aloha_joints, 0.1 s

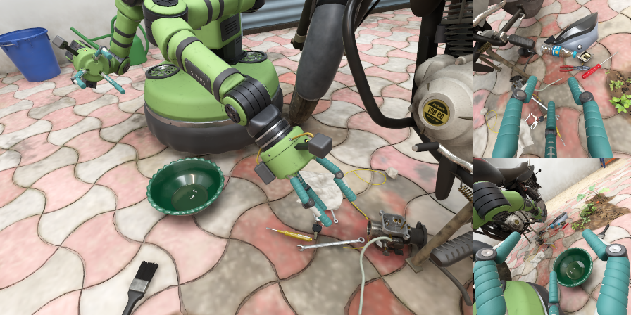R joints 5 35 -13 130 -91 45 -40, 423 -37 367, 38 92 -7, 92 -38 -1, 102. L joints 89 -14 108 85 76 23 27, 520 577 268, 16 75 -65, 99 -10 14, 57. Torso joints 55. Camera 832 584 631, -65 -39 -65, -46 89 -7
[1.557, -0.248, 1.879, 1.485, 1.321, 0.404, 0.476, 0.56, 0.085, 0.604, -0.226, 2.271, -1.595, 0.794, -0.691, 1.00, 0.055]

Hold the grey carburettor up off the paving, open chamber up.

[1.288, -0.240, 1.758, 1.427, 1.273, 0.416, 0.933, 0.56, 0.085, 0.604, -0.226, 2.270, -1.593, 0.793, -0.694, 1.00, 0.056]
